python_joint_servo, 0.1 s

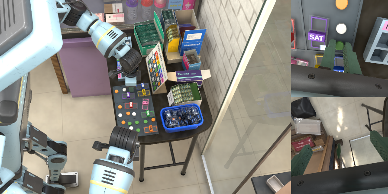R joints 73 39 -67 116 70 -102 70, 400 -164 949, 0 0 -100, 0 100 0, 110. L joints 56 45 -72 86 58 -70 40, 435 298 722, 0 0 -100, 3 100 0, 16. Torso joints 490. Base. Camera 415 -580 2066, 5 52 -85, 100 -6 2
right.servo_j([1.283, 0.677, -1.168, 2.025, 1.219, -1.786, 1.226])
right.gripper.move(0.110)
left.servo_j([0.977, 0.787, -1.264, 1.503, 1.006, -1.225, 0.690])
left.gripper.move(0.016)
torso.move(0.490)
base.move(0.000, 0.000, 0.000)

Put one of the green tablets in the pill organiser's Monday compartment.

right.servo_j([1.284, 0.677, -1.168, 2.027, 1.220, -1.787, 1.227])
left.servo_j([1.010, 0.816, -1.284, 1.548, 1.029, -1.241, 0.710])
left.gripper.move(0.014)
